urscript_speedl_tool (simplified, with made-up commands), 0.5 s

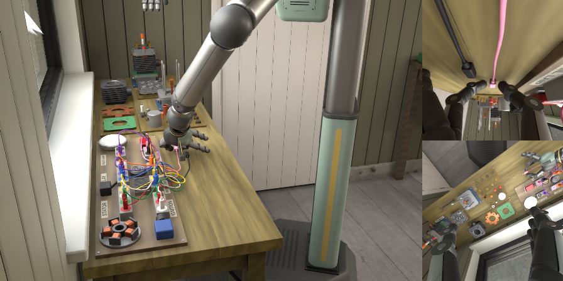R -188 232 1641, 0 100 0, -24 0 -97, 126, tips 0 -75 145, 23 74 147, 0 74 147, -23 74 147. L -124 670 1369, -12 75 65, -99 -2 -16, 19, tips 0 19 144, 23 -103 128, 0 -18 146, -23 -103 129. Base. Camera 686, 0 43 90, 100 1 0

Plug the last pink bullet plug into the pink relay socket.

right: speedl(in_tool([0.000, 0.000, 0.000, 0.00, 0.00, 0.00]), a=5)
right: rq_move(0)
right: set_thumb([0.000, 0.000, 0.000])
right: set_index([0.000, 0.000, 0.000])
right: set_middle([0.000, 0.000, 0.000])
right: set_ring([0.000, 0.000, 0.000])
left: speedl(in_tool([0.002, 0.001, 0.002, 0.00, 0.00, 0.00]), a=5)
left: rq_move(243)
left: set_thumb([0.000, -0.014, 0.001])
left: set_index([0.000, 0.000, 0.000])
left: set_middle([0.000, 0.015, 0.001])
left: set_ring([0.000, 0.000, 0.000])
set_base([0.000, 0.000, 0.000])
